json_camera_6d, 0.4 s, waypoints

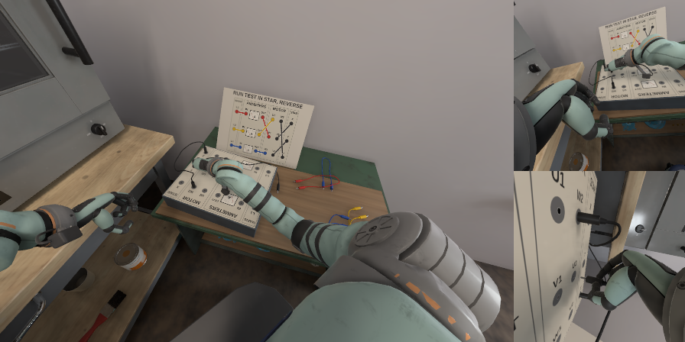R -204 -35 668, -15 -21 97, -97 -18 -19, 2, tips 15 28 90, 15 48 93, 6 38 52. L -279 107 393, 38 55 74, 17 75 -64, 11, tips 14 -22 90, 14 -57 92, 6 -36 62. Base. Head -36 41. Camera 613, 9 -66 -75
{"right": {"position": [-0.204, -0.035, 0.668], "rotation": [-0.215, 0.960, 0.180, -0.965, -0.181, -0.190], "gripper": 0.002, "thumb": [0.015, 0.028, 0.090], "index": [0.015, 0.048, 0.093], "middle": [0.006, 0.038, 0.052]}, "left": {"position": [-0.279, 0.107, 0.393], "rotation": [0.907, -0.376, -0.191, 0.174, 0.747, -0.641], "gripper": 0.011, "thumb": [0.014, -0.022, 0.090], "index": [0.014, -0.057, 0.092], "middle": [0.006, -0.036, 0.062]}, "base": [0.000, 0.000, 0.000], "head": [-0.620, 0.718]}

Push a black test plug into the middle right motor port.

{"right": {"position": [-0.203, -0.033, 0.668], "rotation": [-0.130, 0.987, 0.090, -0.986, -0.120, -0.115], "gripper": 0.000, "thumb": [0.015, 0.034, 0.088], "index": [0.017, 0.042, 0.089], "middle": [0.006, 0.038, 0.052]}, "left": {"position": [-0.279, 0.107, 0.393], "rotation": [0.907, -0.375, -0.190, 0.174, 0.747, -0.642], "gripper": 0.011, "thumb": [0.014, -0.022, 0.090], "index": [0.014, -0.056, 0.091], "middle": [0.006, -0.037, 0.063]}, "base": [0.000, 0.000, 0.000], "head": [-0.619, 0.718]}
